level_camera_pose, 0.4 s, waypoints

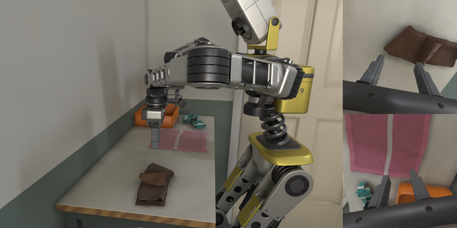R 5 266 1158, 0 100 0, -98 0 -20, 37. L -46 310 783, -1 100 0, -7 0 -100, 56. Base. Camera 1227, 0 26 96, 100 -2 0
R501566539500600500402500480037 L488578446499600500493500400056 B500500500

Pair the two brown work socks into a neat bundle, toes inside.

R501566540 L490595452500600500492500400056
